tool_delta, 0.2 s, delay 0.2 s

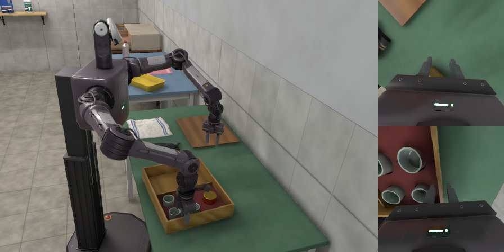R 27 961 965, 0 100 0, 37 0 -93, 28. L 168 901 1478, 0 100 0, 91 0 -41, 45. Base. Camera 1027, 2 48 88, 100 -5 0

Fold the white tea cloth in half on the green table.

R526466456500500487504 L507499504500501495500 B500500500
